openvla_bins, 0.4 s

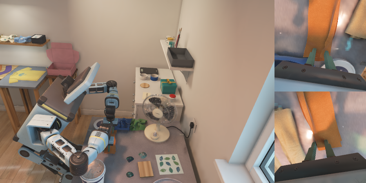R -227 424 1426, -6 82 57, 100 7 0, 28. L -217 325 1590, -6 89 46, -100 -8 0, 28. Base. Camera 1129, 6 -85 -52

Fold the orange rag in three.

125 136 115 128 128 128 64 125 135 115 128 128 128 64 128 128 128
